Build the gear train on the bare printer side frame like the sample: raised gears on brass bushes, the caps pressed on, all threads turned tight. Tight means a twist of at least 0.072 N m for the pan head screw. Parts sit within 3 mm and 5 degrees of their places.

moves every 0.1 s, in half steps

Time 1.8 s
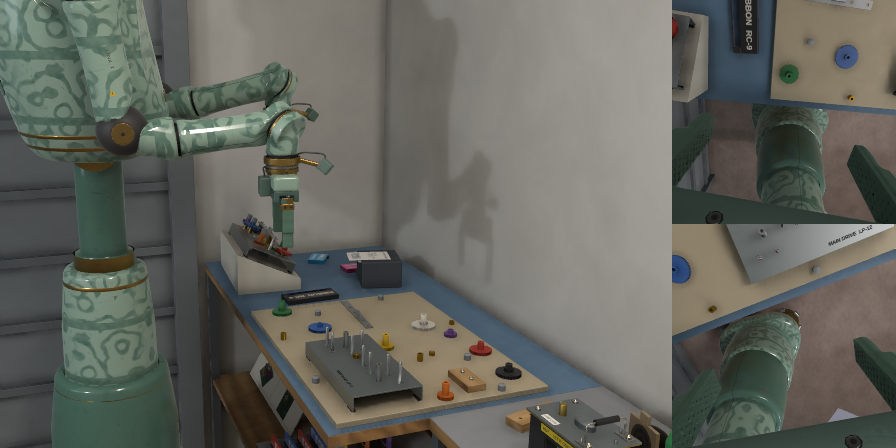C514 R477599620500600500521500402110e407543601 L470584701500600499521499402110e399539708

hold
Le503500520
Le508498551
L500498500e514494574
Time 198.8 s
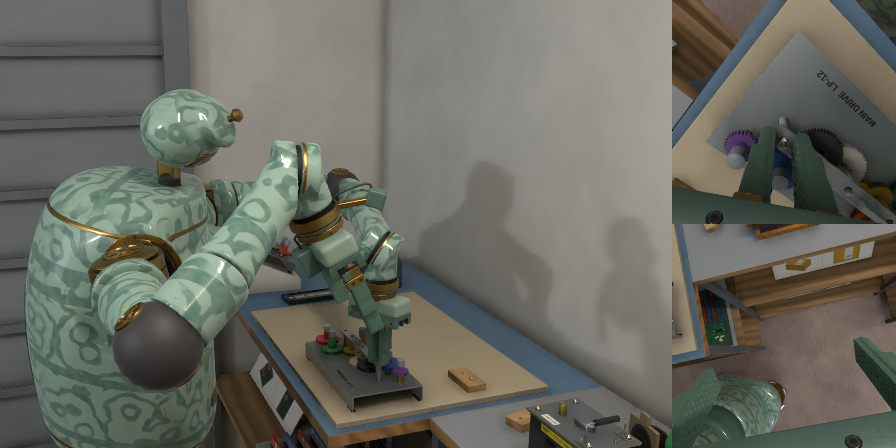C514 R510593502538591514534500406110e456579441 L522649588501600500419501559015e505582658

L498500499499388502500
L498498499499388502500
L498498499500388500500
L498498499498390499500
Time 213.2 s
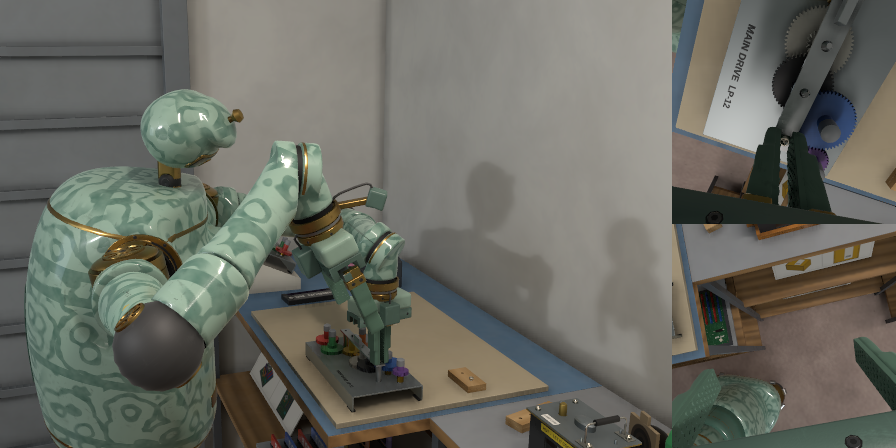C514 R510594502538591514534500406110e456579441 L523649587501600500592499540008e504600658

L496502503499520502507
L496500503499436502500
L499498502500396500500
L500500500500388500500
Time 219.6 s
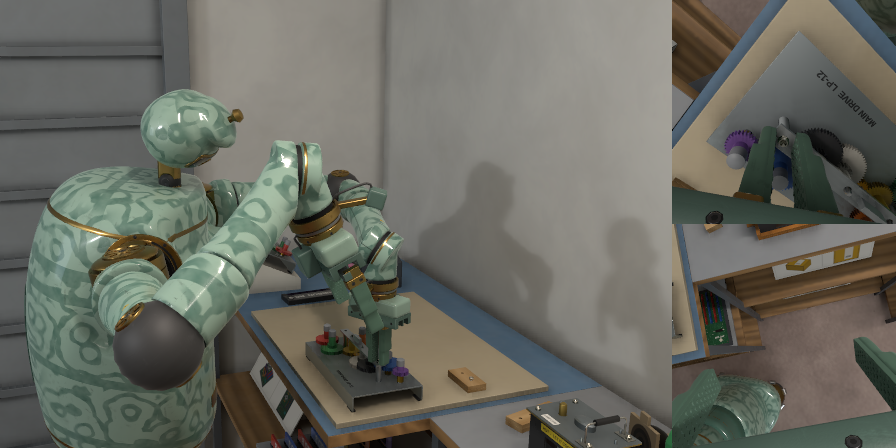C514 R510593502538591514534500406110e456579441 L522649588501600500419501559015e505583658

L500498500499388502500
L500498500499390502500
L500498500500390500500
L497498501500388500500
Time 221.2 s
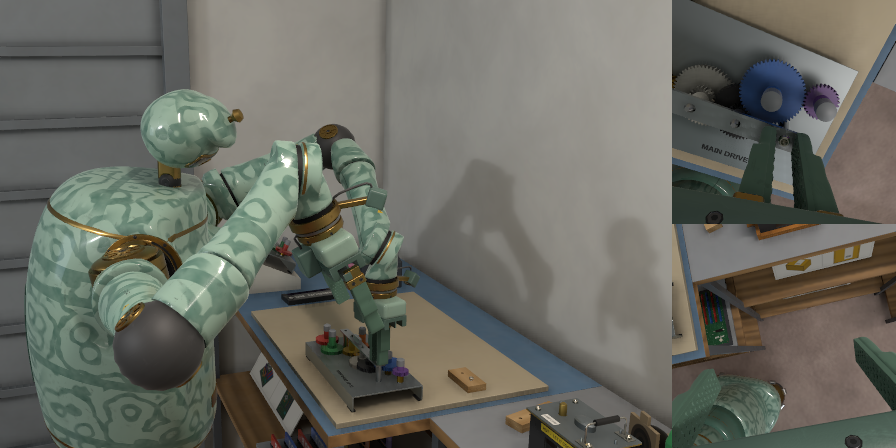C514 R510593502538591514534500406110e456579441 L522649588500600500547500412015e502557647

L498500499500500500485
hold
hold
hold
L498500499500508500500
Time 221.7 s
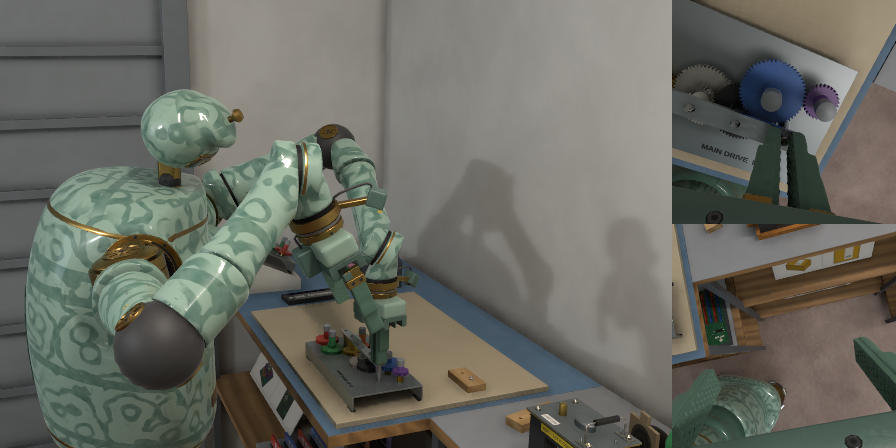C514 R510593502538591514534500406110e456579441 L522649588500600500547500412007e502557647

L498502499500544500500
L498502499500582500500
L498502499500600500500
L498502499500606500500
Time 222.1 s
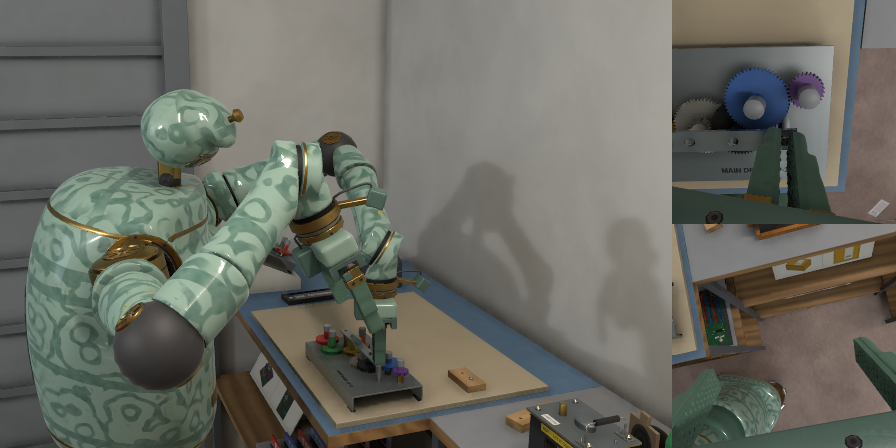C514 R510593502538591514534500406110e456579441 L522649588501600500500500400007e503562650

L498502499499606502500
L498502499502602501500
L498502499500578500500
L498502499500552500500
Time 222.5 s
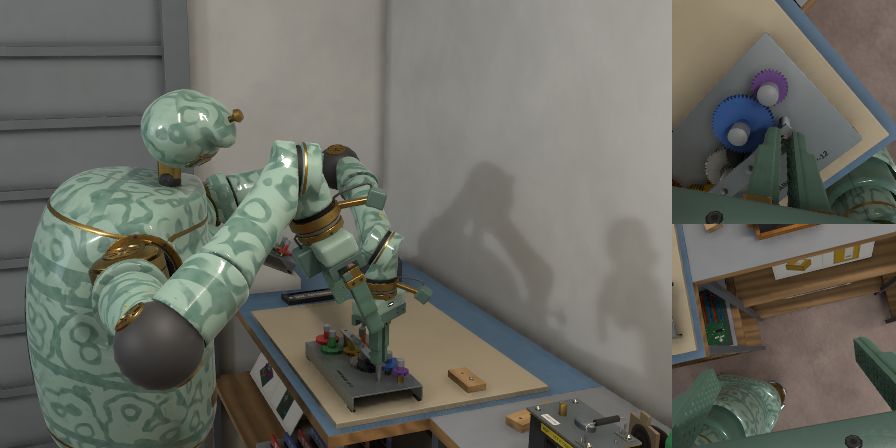C514 R510593502538591514534500406110e456579441 L522649588500600500436500423007e504569654

L498502499500538500500
L498502499500536500500
L498502499500536500500
L498502499500540500500
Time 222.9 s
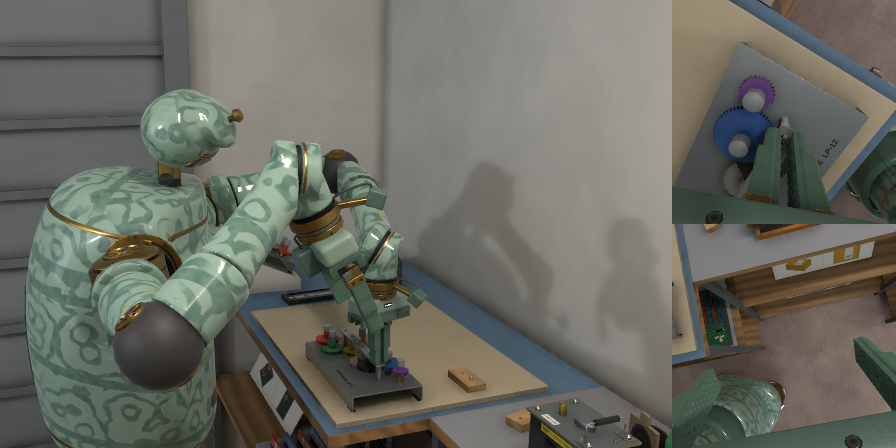C514 R510593502538591514534500406110e456579441 L522649588501600500418501443007e505572655

L498502499500564500500
L498502499500590500500
L498502499500604500500
L498502499502604501500
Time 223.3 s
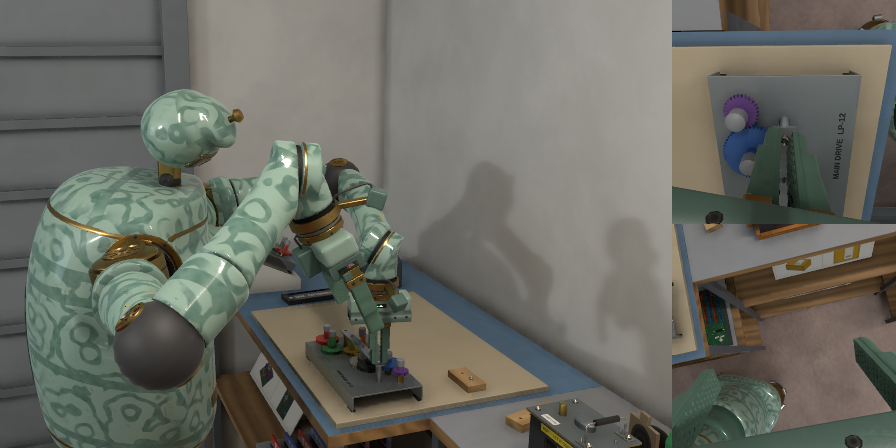C514 R510593502538591514534500406110e456579441 L522649588501600500400501499007e505577657

L498502499502604501500
L498502499500606500500
L498502499499606502500
L498502499499606502500
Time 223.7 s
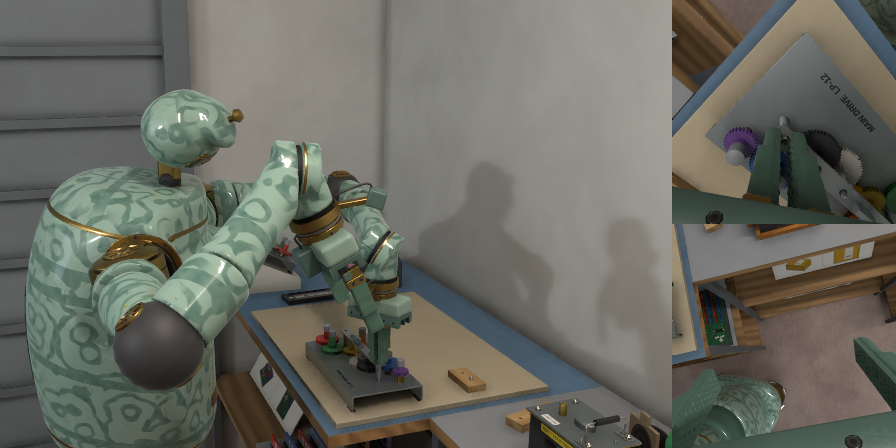C514 R510593502538591514534500406110e456579441 L522649588500600500427500569007e505584658

L498502499500606500500
L499502502500602500500
L500498500500482500500
hold
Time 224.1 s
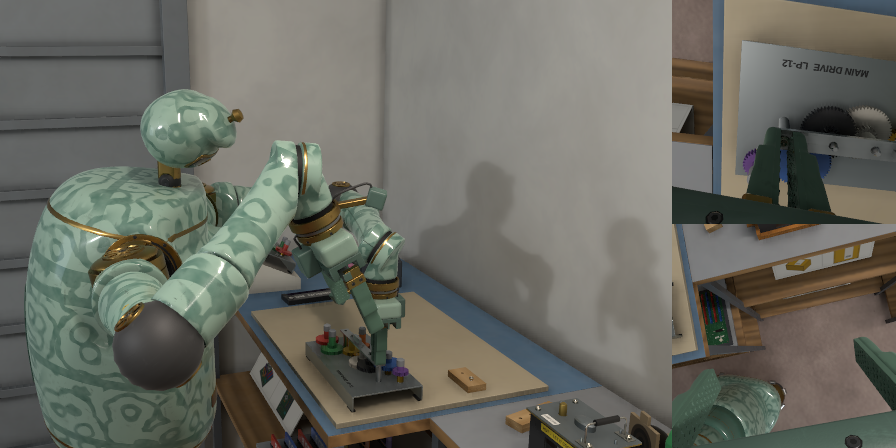C514 R510593502538591514534500406110e456579441 L522649588500600500463500593007e505588658

hold
hold
hold
L500500500500548500500
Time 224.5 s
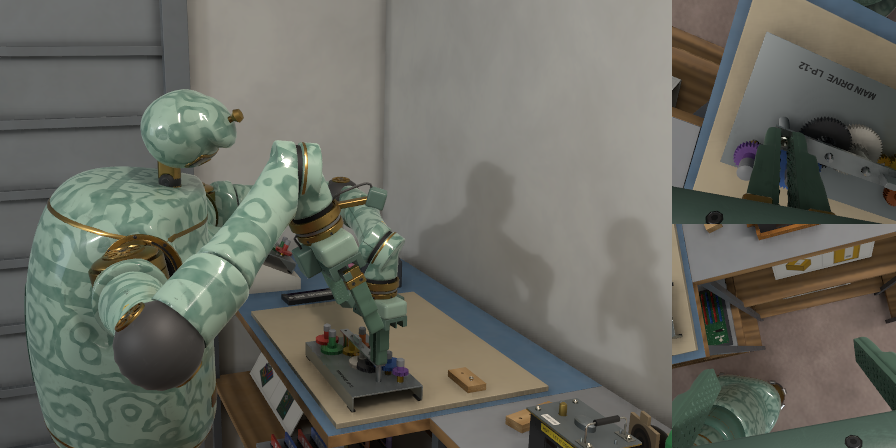C514 R510593502538591514534500406110e456579441 L522649588500600500454500589007e505587658

L499500502500592500500
L499500502498610499500
L500500500498612499500
L497500501500612500500
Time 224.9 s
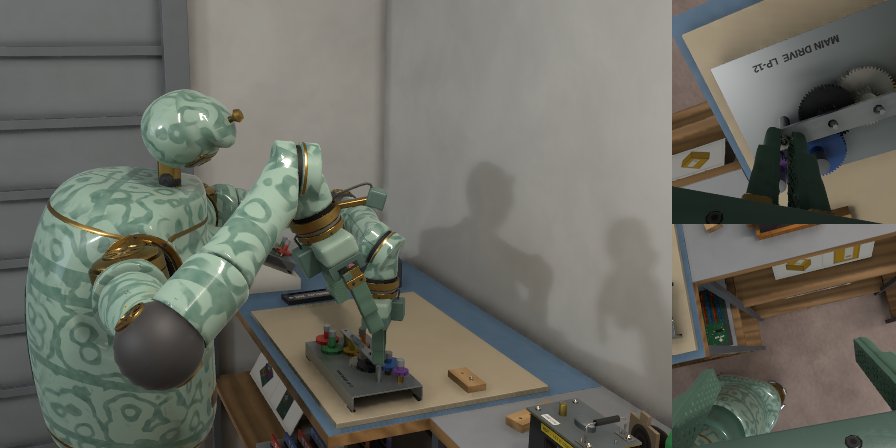C514 R510593502538591514534500406110e456579441 L522649588500600500533500595007e505593659

L497500501500604500500
L499500502500568500500
hold
hold
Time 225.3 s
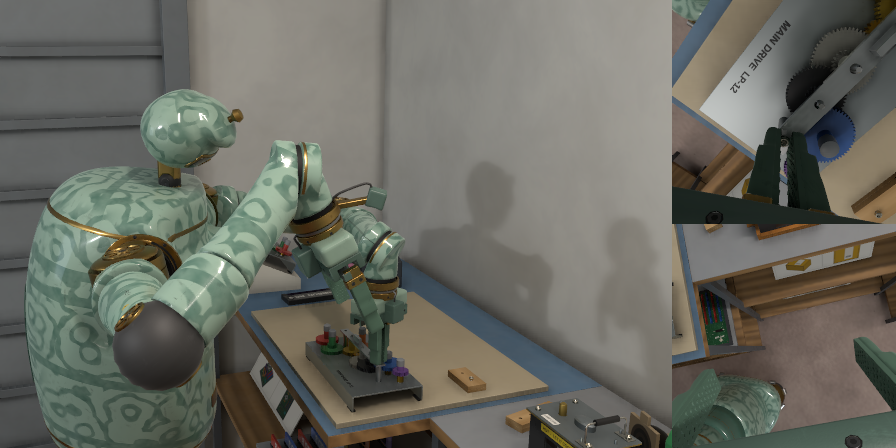C514 R510593502538591514534500406110e456579441 L522649588500600499567501574007e505598659

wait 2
L500502500500500500510
L500502500500494500507
L500500500500460500500
L498496499500422500500
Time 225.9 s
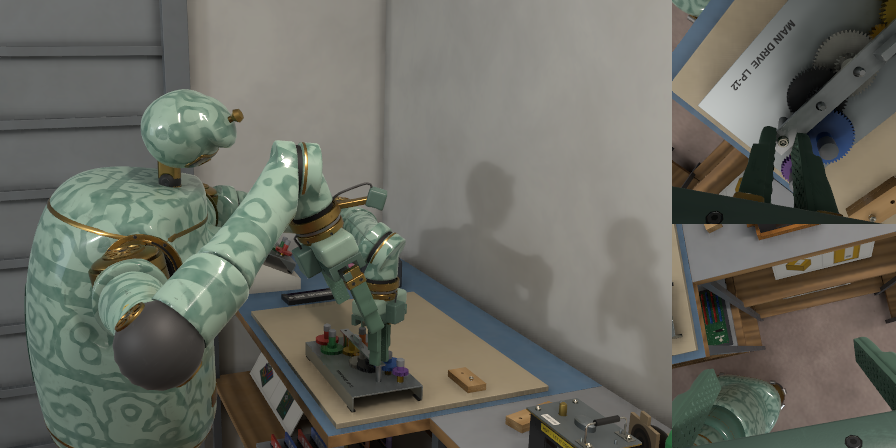C514 R510593502538591514534500406110e456579441 L523649588500600500558501582014e505597658

L498494499500404500500
L498494499500402500500
L500496500500402500500
L500496500500410500500
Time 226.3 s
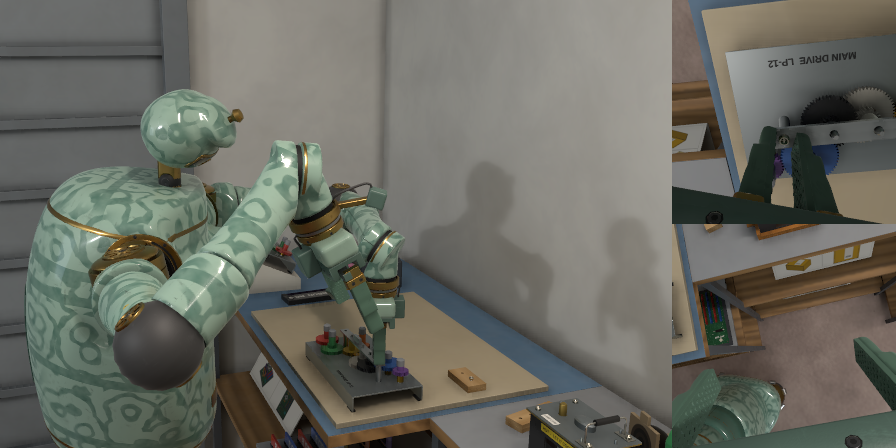C514 R510593502538591514534500406110e456579441 L522649588500600500489500599014e505589658

L500494500500444500500
L497494501500478500500
hold
L500498500
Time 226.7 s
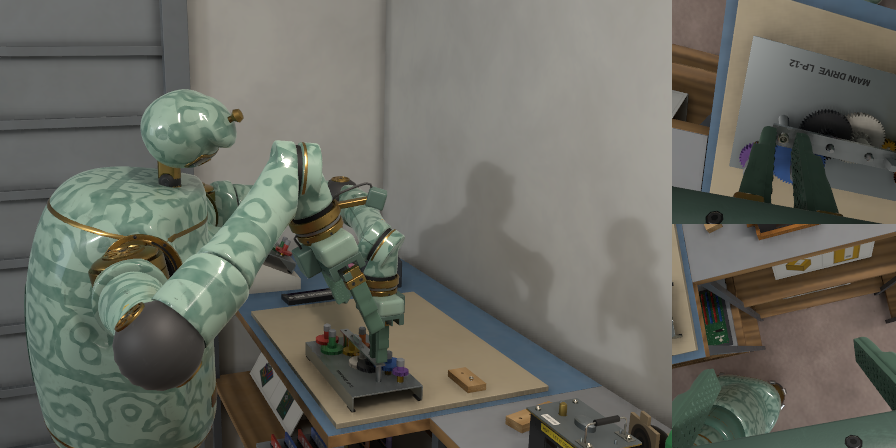C514 R510593502538591514534500406110e456579441 L522648588500600500464500593014e505586658

L500498500500502500485
hold
hold
hold
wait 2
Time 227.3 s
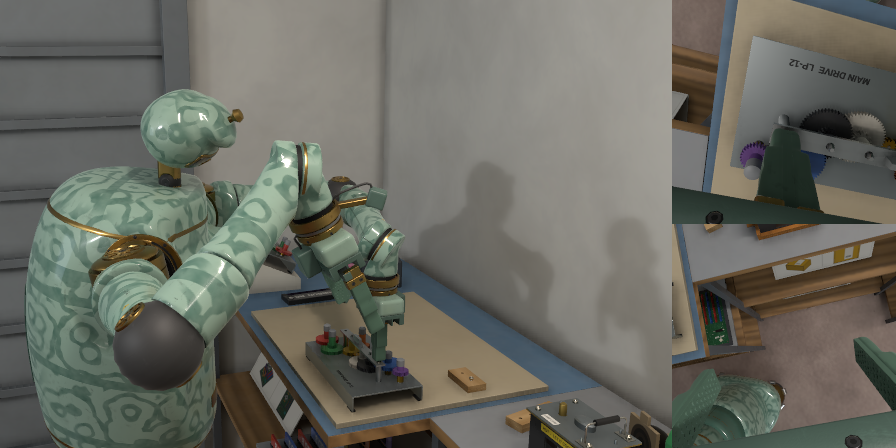C514 R510593502538591514534500406110e456579441 L522648588500600500465500594000e505586658

L500506500500514500500
L500510500500528500500
L500514500500534500500
L499520502500540500500
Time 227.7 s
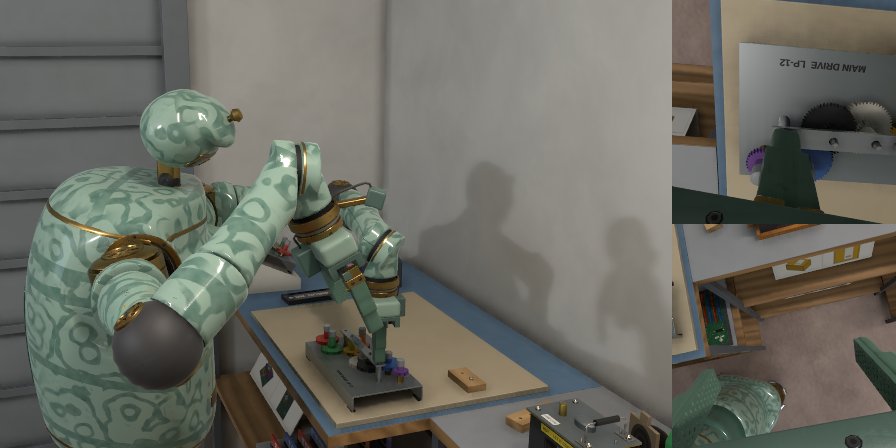C514 R510593502538591514534500406110e456579441 L522648588500600500481500598000e505589658

L499522502500566500500
L499524502502596501500
L501526503502610501500
L500528504502612501500
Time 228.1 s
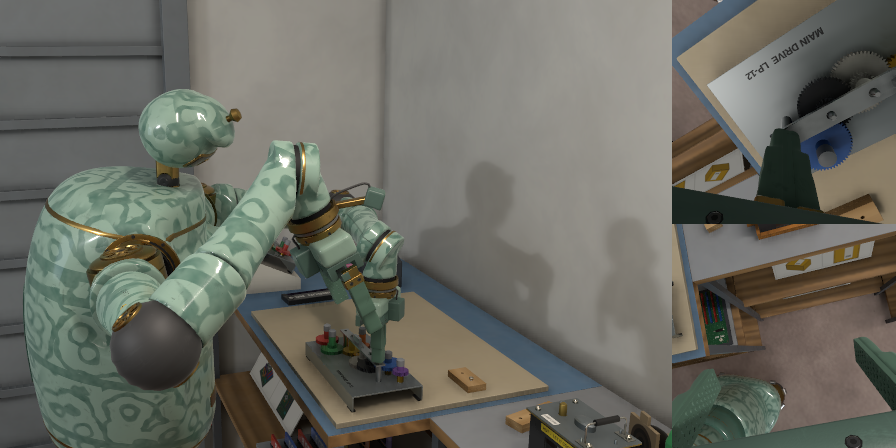C514 R510593502538591514534500406110e456579441 L522648587500600500550500586000e505594658

L502530505500612500500
L504532506500612500500e491560500
L504532506502610501500e490560497
L506532505503604499500
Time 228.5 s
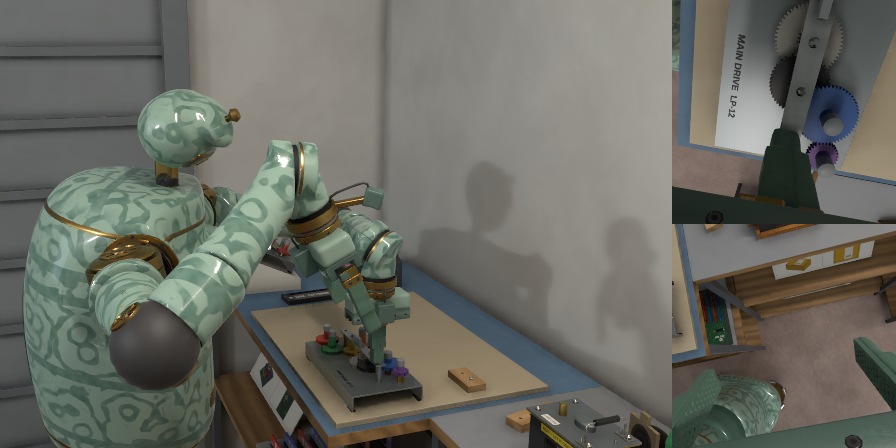C514 R509593502539591514534500406110e456579441 L521648587500600500597500523000e504601658

L507532504502568501500
hold
L509532505500506500500
hold
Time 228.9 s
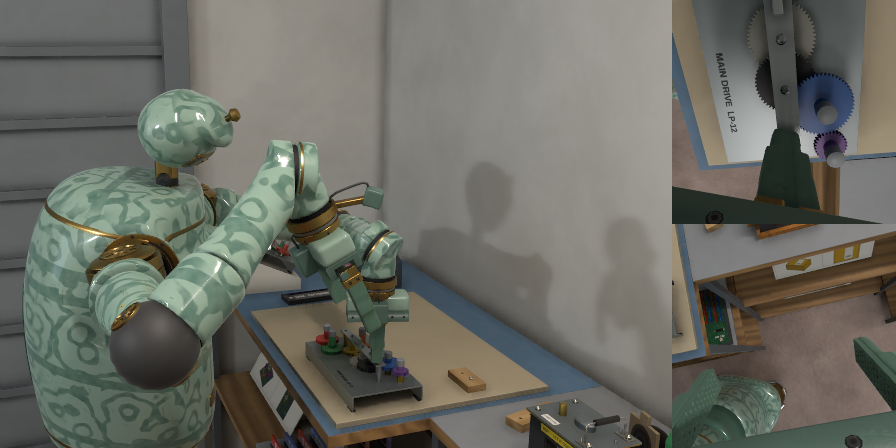C514 R509593502539591514534500406110e456579441 L521648587500600499600500503000e504604657

hold
L507508504
L509486505503496499500
L520478505501476498500
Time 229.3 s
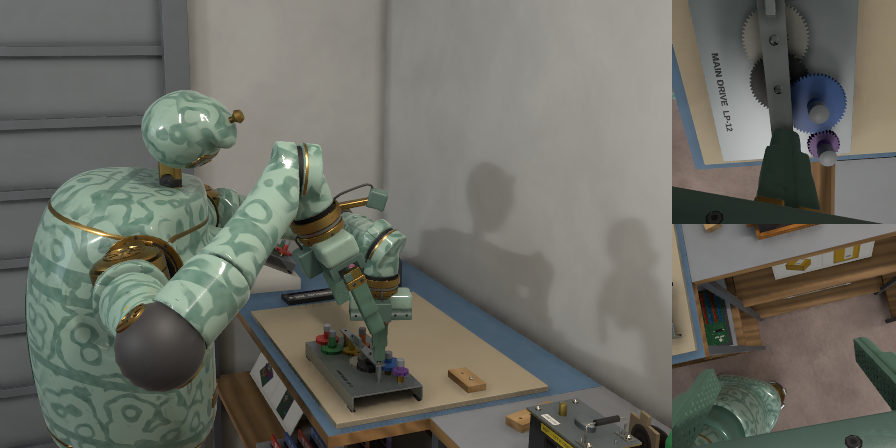C514 R511594502538591514534500406110e456579441 L523647588500600500600500506000e504602657

L522476505498452499520
L534480508498428499500
L546484510500412500500
L553488511500404500500
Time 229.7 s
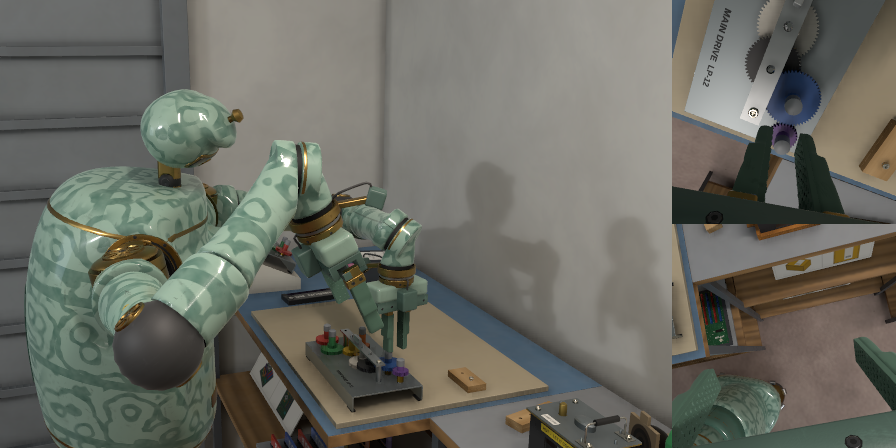C514 R510593502538591514534500406110e456579441 L531643590499600500581500558020e505595658

L553492511500404500500
L553494511501404498500
L553498511499404497500
L552502513498404499500
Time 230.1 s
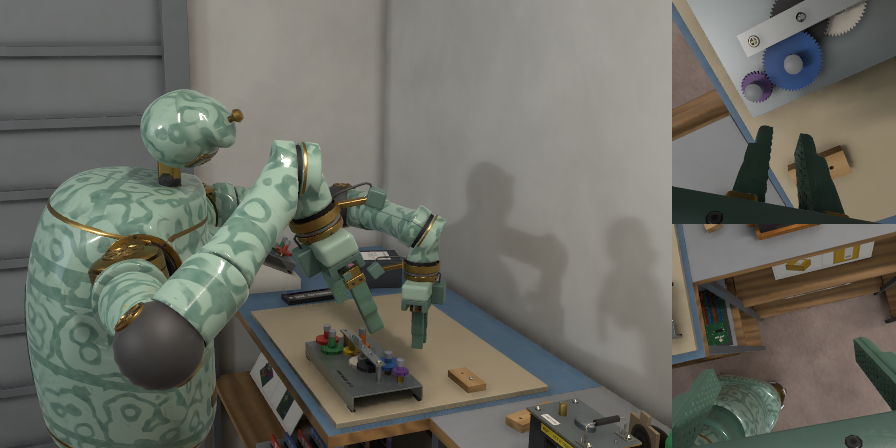C514 R510593502538591514534500406110e456579441 L543643592500600500522500597020e506589655

L554504514500404500500
L553506511500406500500
L551508510499404497500
L550512512501404498500
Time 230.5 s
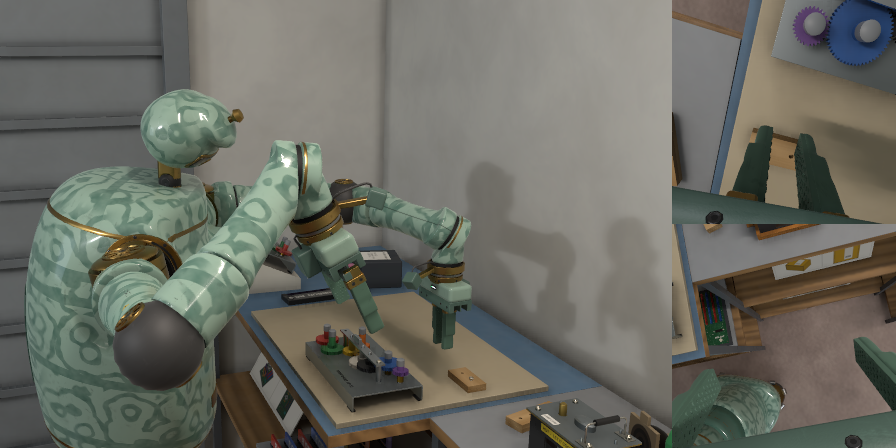C514 R510593502538591514534500406110e456579441 L554644595500600500453500588020e507586651

L550518512500406500500
L547522508500404500500
L543528508501404498500
L536530509501414498500
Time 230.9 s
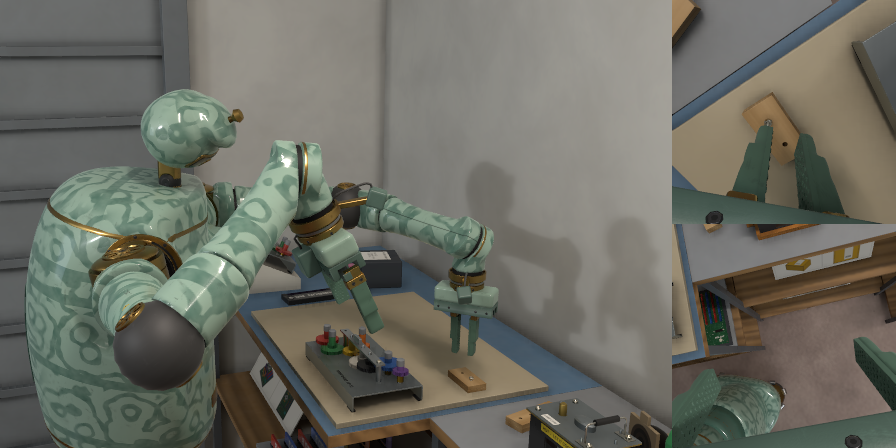C514 R510593502538591514534500406110e456579441 L563649597499600500410499544020e508587644

L528530507499424497500
L518526505499440497500
L510520503500458500500
L504512500500480500500
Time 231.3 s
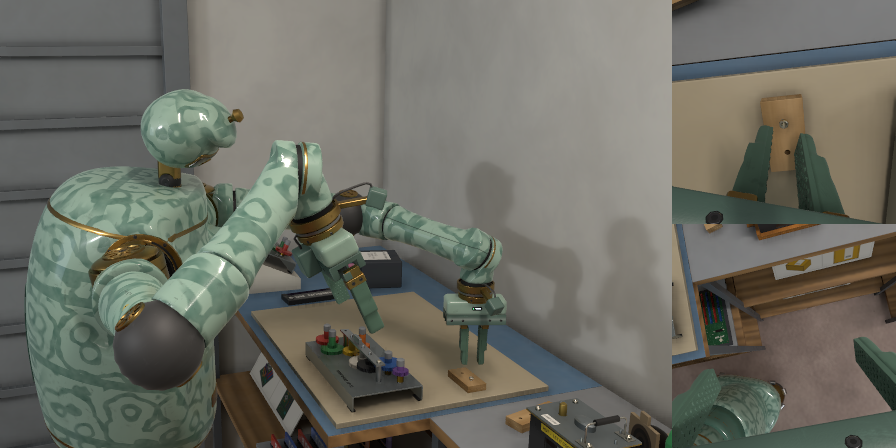C514 R510593502538591514534500406110e456579441 L568655598500600500400500498020e509590639

L500504500500494500500
hold
hold
L498518499e499502497
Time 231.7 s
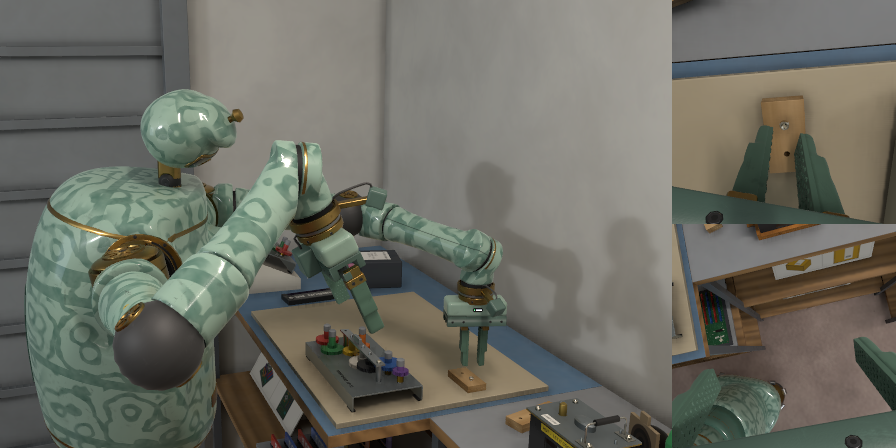C514 R510593502538591514534500406110e456579441 L568655598500600500400500497020e509590639

L498536499
L499538502
L499530502
hold
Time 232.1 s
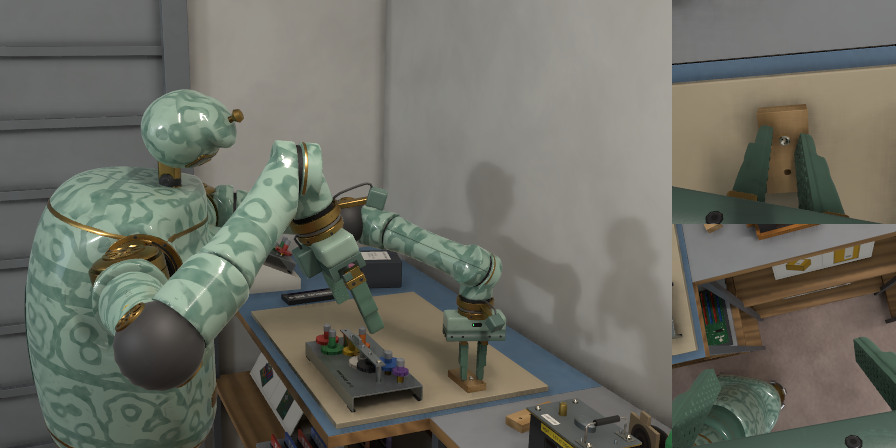C514 R510593502538591514534500406110e456579441 L568663598499600500400499497020e509593638

L498504499
hold
L500500500501500498480
hold
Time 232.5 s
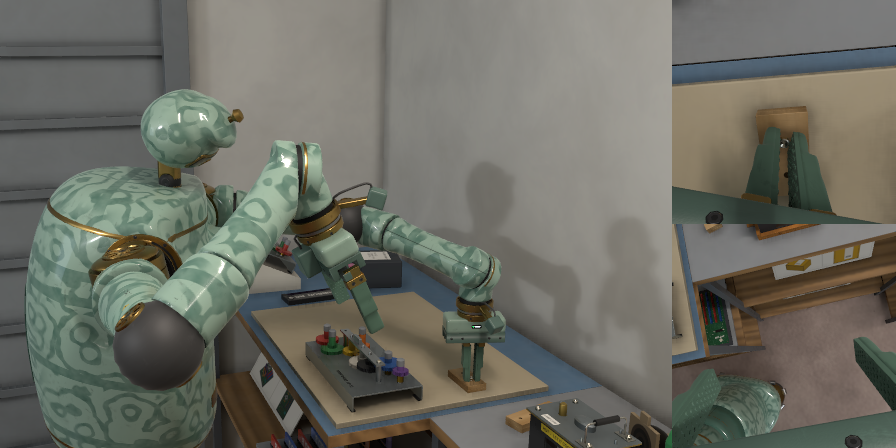C514 R510593502538591514534500406110e456579441 L568663598500600500400500497008e509594638

hold
hold
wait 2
L498482499
L497462501500498500500
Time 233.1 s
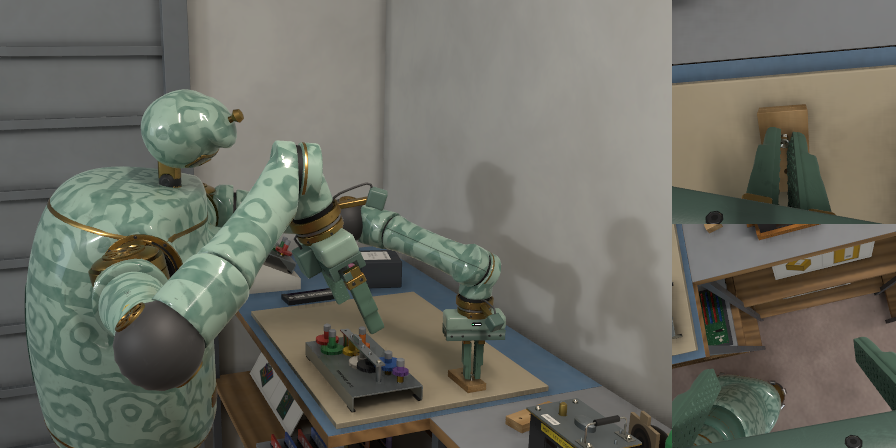C514 R510593502538591514534500406110e456579441 L568661598501600500400501497008e509593638

L488450505500482500500
L476444512499462502500
L457436523497442501500
L439432532499428502500e484426577
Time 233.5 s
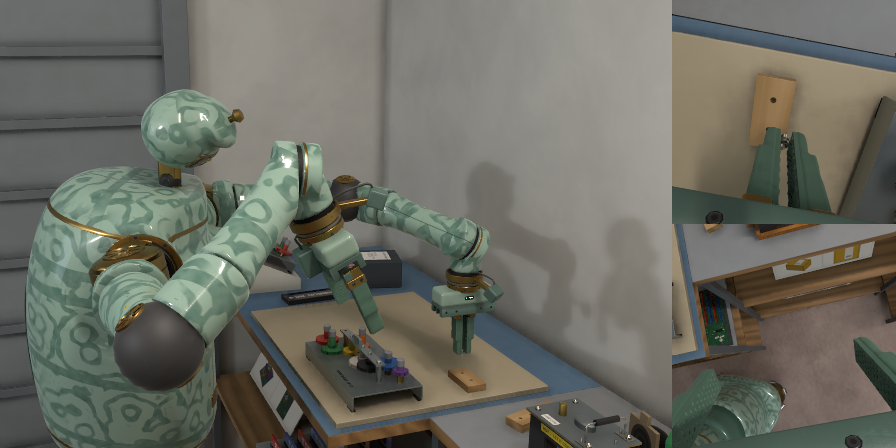C514 R510593502538591514534500406110e456579441 L562648601501600500406501465008e508584647

L422440539499424502500e475422581
L413452543499422502500e465428583
L407466547499422502500e459440580
L406476549498422504500e458444570
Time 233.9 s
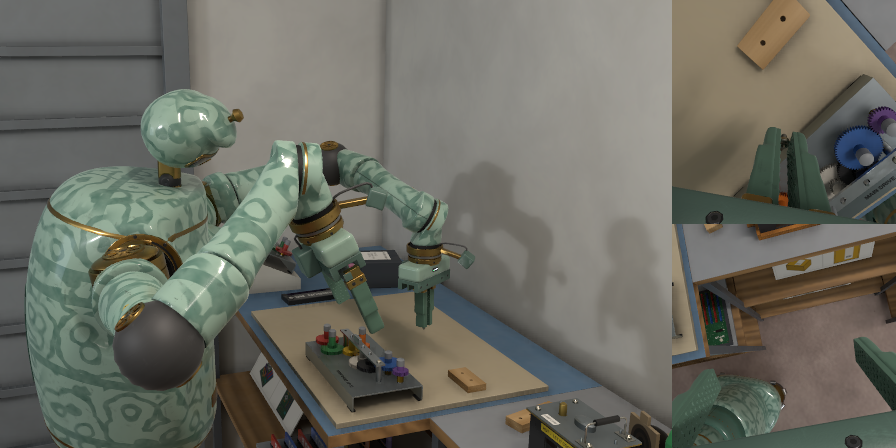C514 R510593502538591514534500406110e456579441 L543639610502600500440501420008e500569665

L404488548498424504500
L404496548498422504500
L403504550499422502500
L406512549501424503500
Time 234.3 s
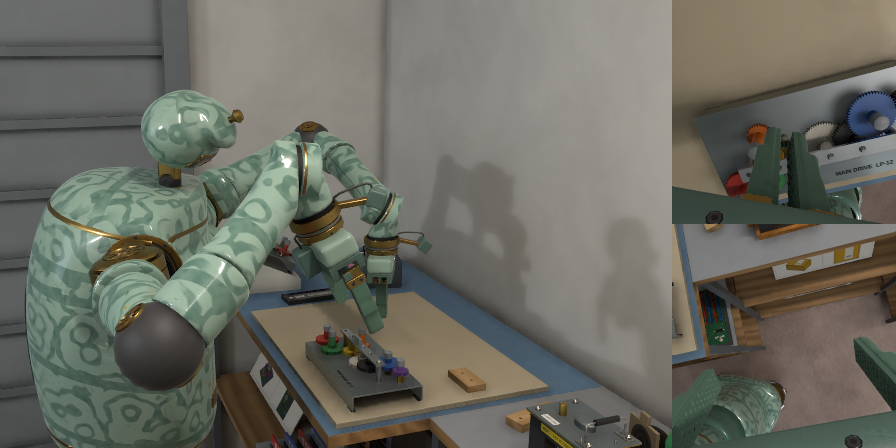C514 R510593502538591514534500406110e456579441 L523639621501600500493500400008e489560678

L413522543501428503500e458498553
L428526535499438502500e468526551
L448528527499452502500e477532542
L466524519499466502500e486520522
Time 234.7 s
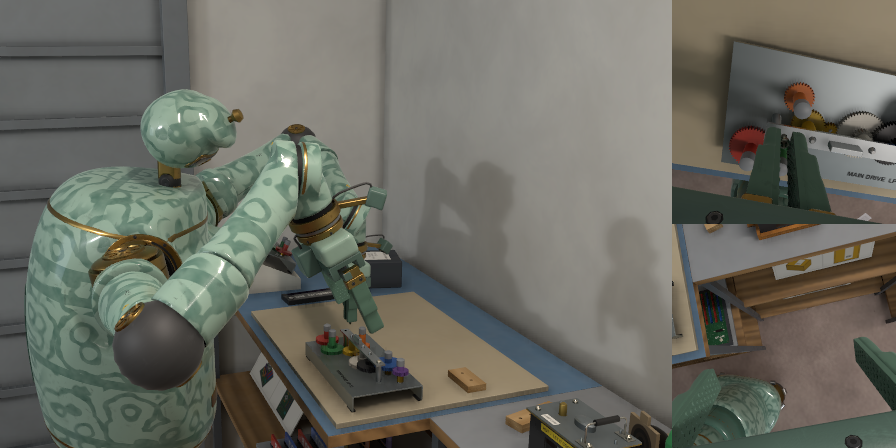C514 R510593502538591514534500406110e456579441 L509644627500600500534500406008e482562689

L482514509500482500500e493508510
Le498504504
hold
hold
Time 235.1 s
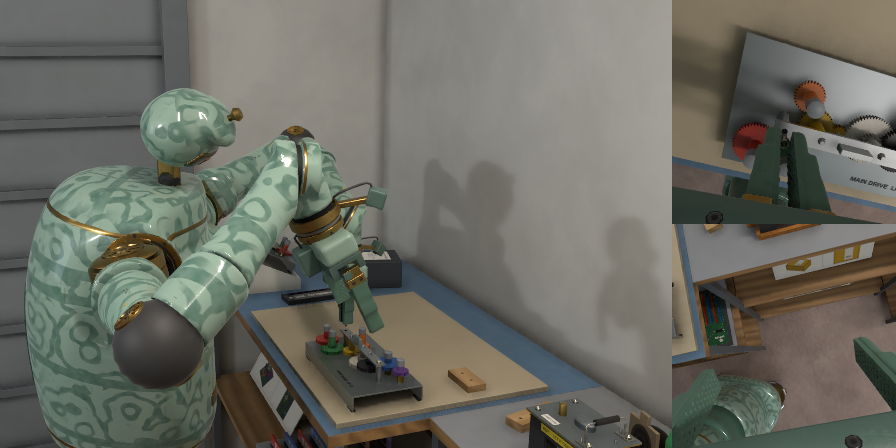C514 R510593502538591514534500406110e456578441 L508645628501600500539499408008e481564690

hold
hold
L500500500
L500500500
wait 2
L500502500
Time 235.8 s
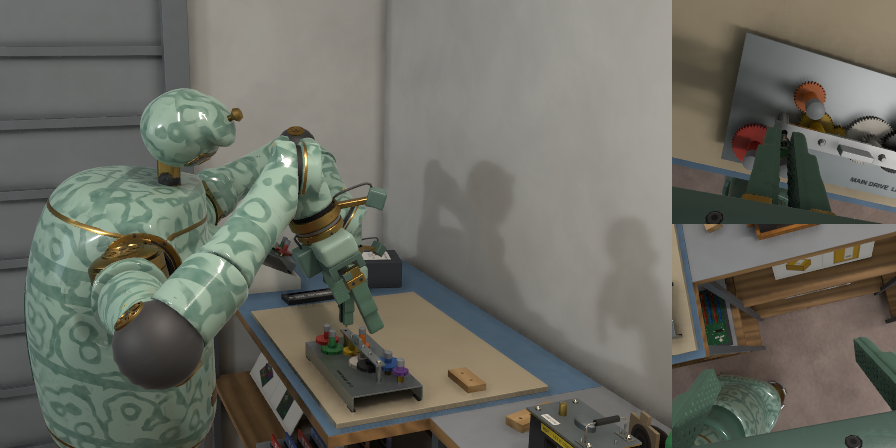C514 R510593502538591514534500406110e456578441 L508645628501600500538500408008e481564690

L498506499
L498508499
L498510499
L500512500
